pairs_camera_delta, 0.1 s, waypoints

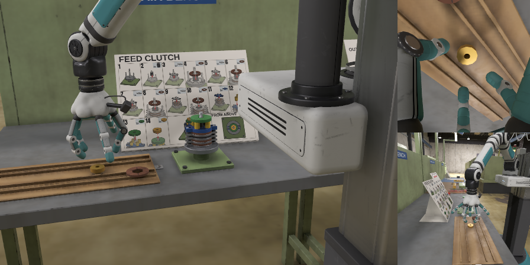R -252 41 1002, 2 95 30, -99 6 -15, 70, tips 0 -42 147, 112 -37 129, 24 34 146, -26 35 147, -112 -36 129. Base. Camera 406, -1 -95 -30

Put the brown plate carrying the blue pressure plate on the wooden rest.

position x=+59 y=-83 z=-5 rotation rx=+0.5 ry=+25.7 rz=+8.3 grip=-1 thumb thumb_x=+0 thumb_y=+0 thumb_z=+0 index index_x=+0 index_y=+0 index_z=+0 middle middle_x=+1 middle_y=+0 middle_z=+0 ring ring_x=+1 ring_y=-1 ring_z=+0 little little_x=+0 little_y=+0 little_z=+0 | base forward=+0 left=+0 turn_left=+0.0
